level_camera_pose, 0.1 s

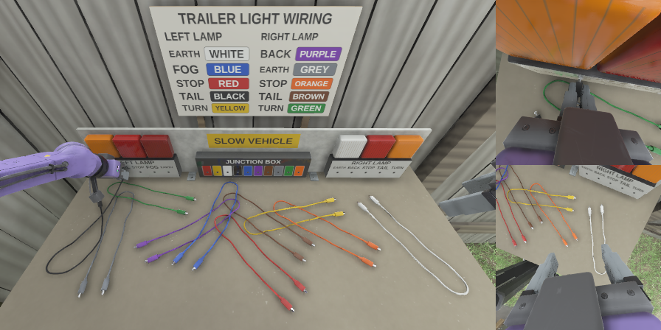R 409 341 241, -20 93 32, 84 0 53, 80. L -432 565 490, 1 87 50, 100 -1 0, 11. Base. Head 0 46. Camera 626, 0 72 69, 100 0 0
R602585310480593532584500553080 L392641372501587550600499500011 B500500500 E500500

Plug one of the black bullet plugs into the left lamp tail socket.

L392641377501585553600499500000 B500500501
